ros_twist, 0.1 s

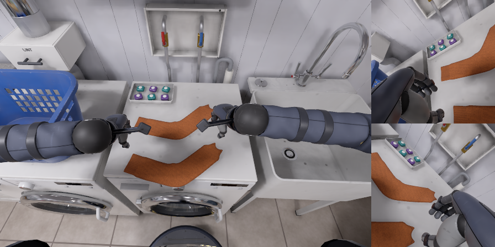R 468 -110 264, 4 0 -100, 99 17 4, 37, tips 15 21 124, 21 73 126, 4 73 126, -12 73 122, -28 76 109. L 432 193 263, 4 0 -100, -99 -16 -4, 36, tips 15 -21 124, 21 -72 126, 4 -73 125, -12 -73 122, -28 -76 109. Base. Head 0 54. Camera 123 0 767, 59 0 -81, 0 -100 0

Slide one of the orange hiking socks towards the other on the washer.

right_twist: {linear: {x: -0.017, y: 0.034, z: -0.223}, angular: {x: 0.00, y: 0.00, z: 0.00}}
right_gripper: {position: 0.037}
right_thumb: {thumb_x: 0.000, thumb_y: 0.000, thumb_z: 0.000}
right_index: {index_x: 0.000, index_y: 0.000, index_z: 0.000}
right_middle: {middle_x: 0.000, middle_y: 0.000, middle_z: 0.000}
right_ring: {ring_x: 0.000, ring_y: 0.000, ring_z: 0.000}
right_little: {little_x: 0.000, little_y: 0.000, little_z: 0.000}
left_twist: {linear: {x: -0.036, y: 0.007, z: -0.224}, angular: {x: 0.00, y: 0.00, z: 0.00}}
left_gripper: {position: 0.037}
left_thumb: {thumb_x: 0.000, thumb_y: 0.000, thumb_z: 0.000}
left_index: {index_x: 0.000, index_y: 0.000, index_z: 0.000}
left_middle: {middle_x: 0.000, middle_y: 0.000, middle_z: 0.000}
left_ring: {ring_x: 0.000, ring_y: 0.000, ring_z: 0.000}
left_little: {little_x: 0.000, little_y: 0.000, little_z: 0.000}
cmd_vel: {linear: {x: 0.000, y: 0.000}, angular: {z: 0.00}}
head: {pan: 0.00, tilt: 0.00}
